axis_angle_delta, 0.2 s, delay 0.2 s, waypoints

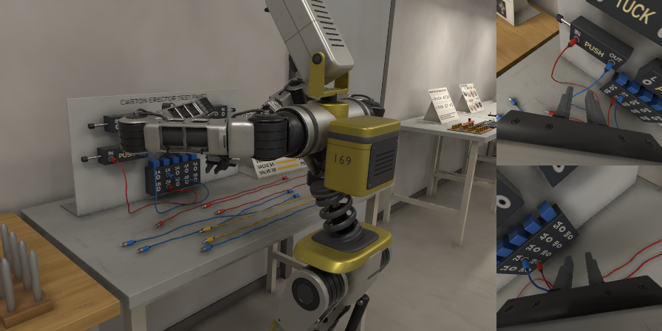R 547 -51 108, 71 -14 -69, -37 -91 -20, 24. L 519 188 211, 63 32 -71, 45 -90 0, 24. Base. Camera -539 887 526, 67 -69 -27, -72 -70 2

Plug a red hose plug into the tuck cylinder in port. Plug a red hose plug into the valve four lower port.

right position: -0.8 -8.0 -0.8; rotation: -0.14 0.10 -0.98 15.6
left position: -3.1 1.3 -3.1; rotation: 0.00 -0.01 1.00 16.9
base: 0.0 0.0 0.0
